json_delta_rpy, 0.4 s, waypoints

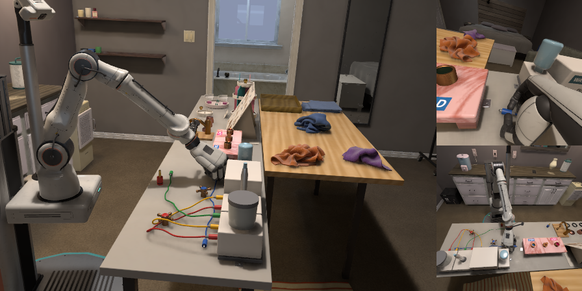R 701 66 -3, 19 31 -93, 86 -52 0, 0, tips 25 49 154, 26 79 156, 9 61 102, -14 57 91, -30 56 82. Base. Camera 547 -1403 672, 9 94 -34, 100 -8 4

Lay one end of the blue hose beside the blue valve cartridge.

{"arm": {"position": {"x": -5.3, "y": 1.9, "z": 37.0}, "rotation": {"roll": 0.0, "pitch": 0.0, "yaw": 1.0}, "thumb": {"thumb_x": 0.4, "thumb_y": 8.9, "thumb_z": -2.7}, "index": {"index_x": 1.2, "index_y": -6.8, "index_z": -2.4}, "middle": {"middle_x": 0.1, "middle_y": 0.1, "middle_z": -7.0}, "ring": {"ring_x": 0.1, "ring_y": 0.9, "ring_z": -6.2}, "little": {"little_x": 1.2, "little_y": 1.0, "little_z": -4.8}}, "base": {"forward": 0.1, "left": -0.1, "turn_left": 0.0}}
